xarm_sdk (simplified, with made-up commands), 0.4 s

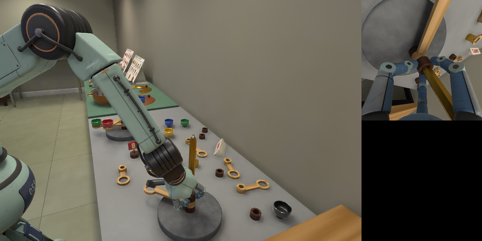R 551 -250 92, 45 24 -86, 75 42 51, 30, tips 0 -17 143, 24 15 148, -18 14 146. Base. Camera 291 -718 595, 39 83 -40, 91 -42 2
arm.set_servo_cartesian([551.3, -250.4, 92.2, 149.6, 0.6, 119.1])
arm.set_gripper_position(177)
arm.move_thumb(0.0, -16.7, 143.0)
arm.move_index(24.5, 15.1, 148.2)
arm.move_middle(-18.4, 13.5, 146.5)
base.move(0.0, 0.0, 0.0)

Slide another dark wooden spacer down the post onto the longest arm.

arm.set_servo_cartesian([544.4, -253.9, 98.6, 148.6, 0.0, 119.2])
arm.set_gripper_position(323)
arm.move_thumb(0.0, -36.1, 146.1)
arm.move_index(32.5, 18.4, 146.8)
arm.move_middle(-29.4, 17.8, 146.5)
base.move(-0.1, 0.2, 0.0)
